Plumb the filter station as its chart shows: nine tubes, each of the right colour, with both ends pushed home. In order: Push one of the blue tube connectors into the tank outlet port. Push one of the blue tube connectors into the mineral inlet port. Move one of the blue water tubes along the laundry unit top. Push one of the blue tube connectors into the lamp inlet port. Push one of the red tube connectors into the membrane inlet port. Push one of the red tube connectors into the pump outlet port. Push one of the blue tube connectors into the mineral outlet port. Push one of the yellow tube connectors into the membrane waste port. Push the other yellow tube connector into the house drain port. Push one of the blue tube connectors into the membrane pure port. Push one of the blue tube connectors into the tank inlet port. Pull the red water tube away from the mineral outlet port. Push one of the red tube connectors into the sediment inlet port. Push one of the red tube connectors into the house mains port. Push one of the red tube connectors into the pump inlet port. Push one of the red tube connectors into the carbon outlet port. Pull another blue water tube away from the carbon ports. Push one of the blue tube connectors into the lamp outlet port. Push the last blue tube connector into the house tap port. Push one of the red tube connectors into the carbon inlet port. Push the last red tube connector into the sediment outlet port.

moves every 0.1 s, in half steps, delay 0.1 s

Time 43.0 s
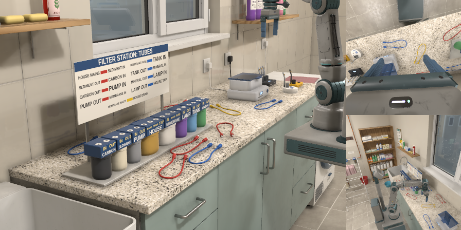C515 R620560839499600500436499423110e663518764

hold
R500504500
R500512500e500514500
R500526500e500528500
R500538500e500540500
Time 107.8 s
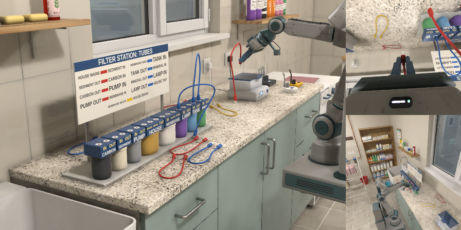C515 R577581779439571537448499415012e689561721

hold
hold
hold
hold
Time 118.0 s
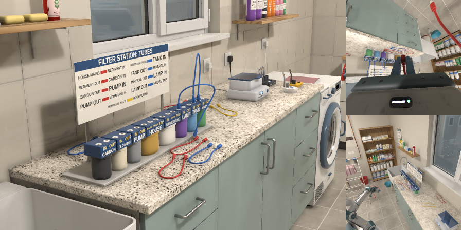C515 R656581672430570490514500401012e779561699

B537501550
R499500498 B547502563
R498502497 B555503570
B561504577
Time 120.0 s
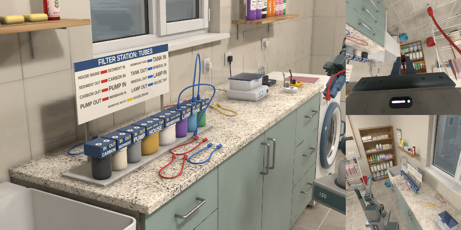C515 R616581599445571455563499422012e710561686

B517500434
R497500499 B519500425
B520500418
B522499414
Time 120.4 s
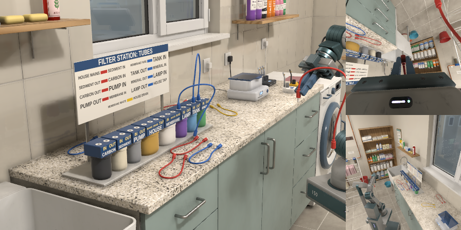C515 R596581611438571466548500412012e703560680

B523499409
R499500503 B523499407
B523499407
B523498407
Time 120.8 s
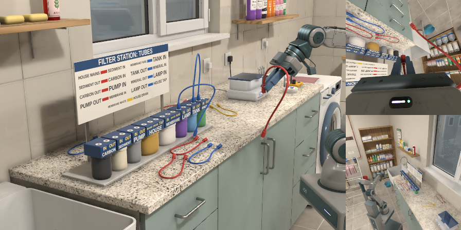C515 R572581632432571481526499403012e693560673

B523498409
B522498414
B520499421
B518499428
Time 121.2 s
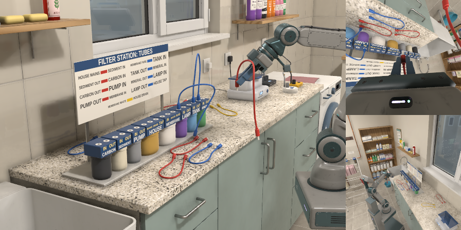C515 R555581657429571498503499400012e682560669

B517499435
R499500498 B515499444
R499500498 B512499454
B509499466
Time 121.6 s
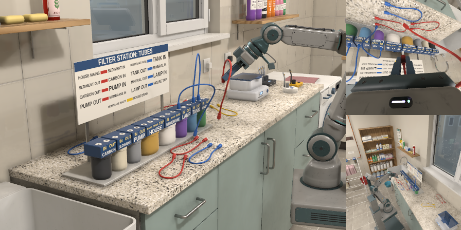C515 R546581677430571510486499401012e673560668

B506500478
B503500489
R501498497
hold
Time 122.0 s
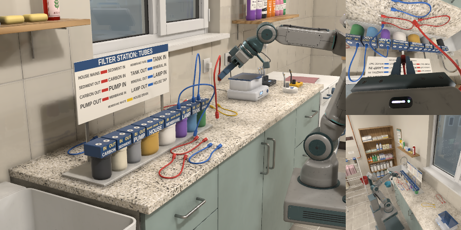C515 R544581685431571514480499402012e669560668

hold
hold
B500500500
hold
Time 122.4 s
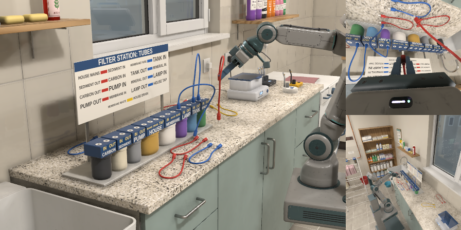C515 R544581684430571514480499402012e669560668

hold
hold
hold
hold
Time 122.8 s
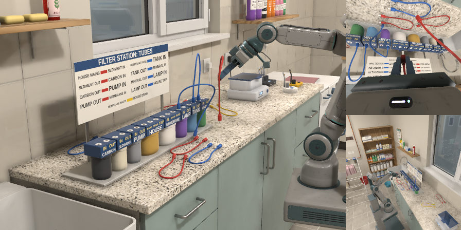C515 R544581684430571514480499402012e669560668

hold
hold
hold
hold
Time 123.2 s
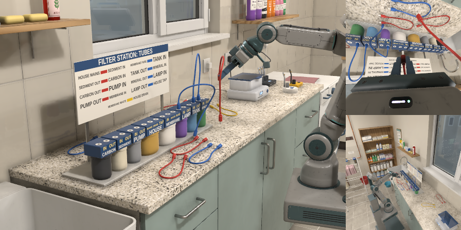C515 R544581684430571514480499402012e669560668

hold
hold
hold
hold
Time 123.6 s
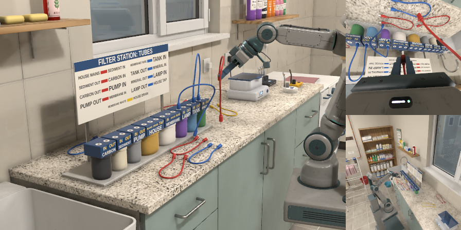C515 R544581684430571514480499402012e669560668

hold
hold
hold
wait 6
R478512510499500503500
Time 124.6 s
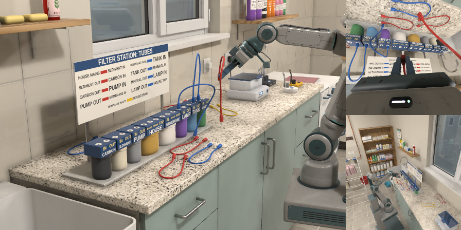C515 R544581684430571514480499402012e669560668

R453526519
R434538525499500503500
R425540526
R416544522
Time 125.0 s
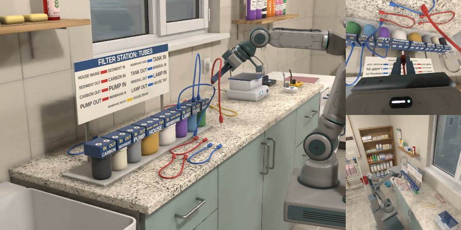C515 R535586688430570514480499402012e663558671

R408548515
R404550501
R405550489
R404548492498498501500
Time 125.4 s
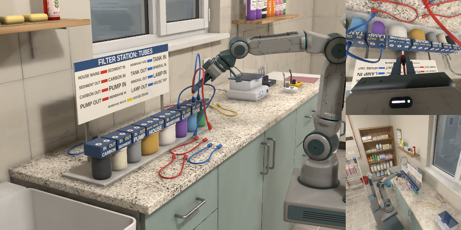C515 R517596691430570514480499402012e646555680

R408546499
R416542506
R428538506501500502500
R443530509
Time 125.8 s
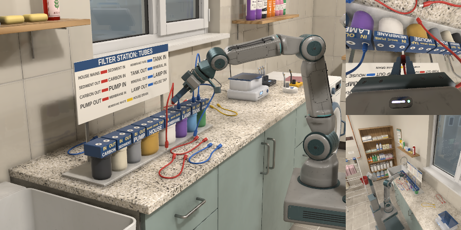C515 R497606690430570513480498402012e626557693

R458522507
R477510504
hold
hold
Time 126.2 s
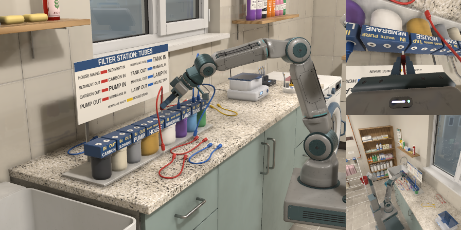C515 R488611692429570513480499402012e616559697

hold
hold
hold
hold
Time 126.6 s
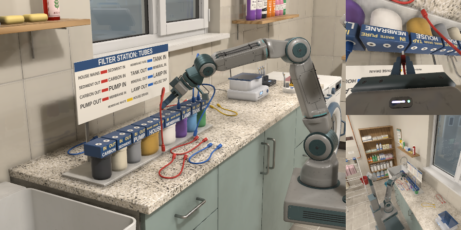C515 R488610692429569513480499402012e616559697

hold
hold
R503508505
R506516510
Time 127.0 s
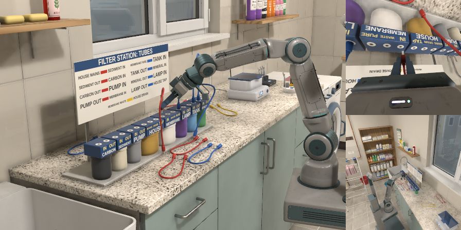C515 R488610692429569513480499402012e616559697

R505514509
R501508502
R500504500
R500506500
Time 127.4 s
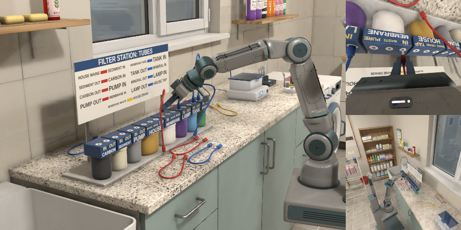C515 R489613693429569513480499402012e616559697

R500512500
R499518498
R500522500
R500524500
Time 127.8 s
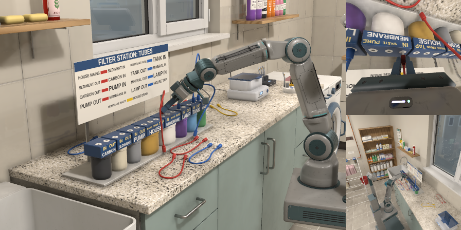C515 R488615693429569514480499402012e616559697

R500524500
R500526500
R500524500
R500516500
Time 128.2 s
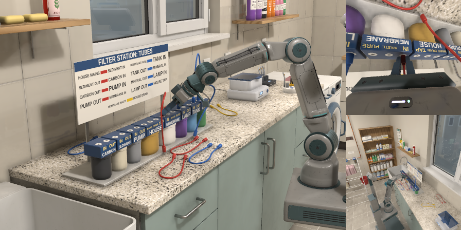C515 R489618693428568514480499402012e616559697

R500508500
R500500500
R500498500
hold
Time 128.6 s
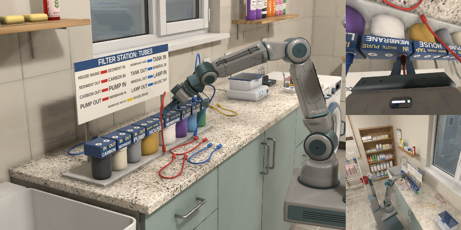C515 R488618693429569514480499402012e616559697

hold
hold
R502496499
R502496499500498500517
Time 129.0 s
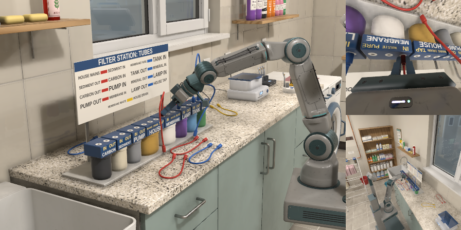C515 R488618693429569514480499402012e615559697

hold
hold
hold
R511502499
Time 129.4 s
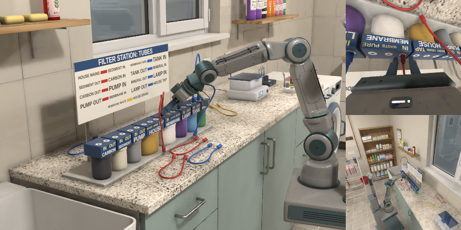C515 R489617693429569513481499402029e616559697

R541496491
R567494481
R582496470
R575506458500504500540
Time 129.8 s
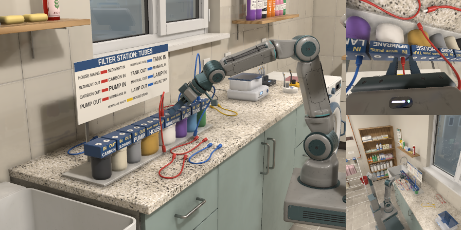C515 R496616691429569513481499402029e623557694

R561518445499510498540
R543532433500516496540
R525542431500526496540
R509544433501532497500
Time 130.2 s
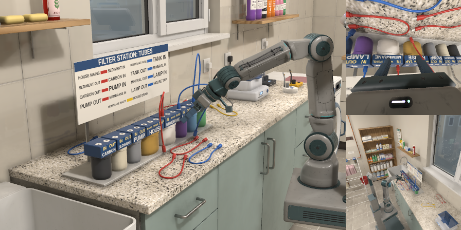C515 R510621678431570519472499404086e633555687

R497542445499534498500
R491538459498530497500
R487532477499522498500e431518511
R485524490499512498500
